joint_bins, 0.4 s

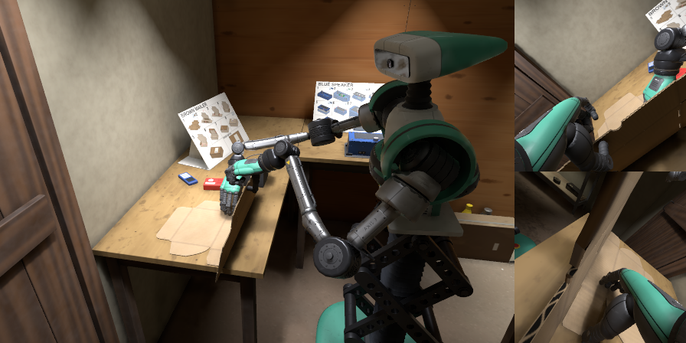R joints 63 21 -57 46 89 -72 -77, 583 -131 820, 0 -5 -100, 5 100 -5, 89, tips 15 -5 124, 21 98 126, 4 99 125, -12 99 122, -28 98 106. L joints 40 23 -44 118 7 -86 44, 520 41 1003, 28 -3 -96, -95 10 -29, 26, tips 16 -19 106, 17 -76 108, 6 -44 74, -10 -40 66, -22 -39 60. Torso joints 292. Base. Camera 262 979 1572, 18 -87 -46, -98 -20 -1

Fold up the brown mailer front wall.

128 128 128 128 128 128 128 243 128 128 128 128 128 128 127 129 128 128 128 128 128 128 128 99 144 115 165 100 127 145 68 128 128 128 128 128 128 128 128 128 128 128 128 128 128 128 128 128 128 128
